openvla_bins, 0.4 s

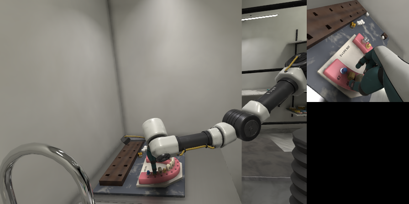R 4 266 746, 10 97 21, -3 -21 98, 19, tips 15 23 125, 15 71 126, 7 42 70, -10 40 62, -22 39 56. Base. Camera 486, -9 -98 -19

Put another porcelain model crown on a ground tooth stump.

144 98 174 125 102 116 60 128 128 128 128 128 128 128 129 130 128 128 130 128 128 129 128 128 128
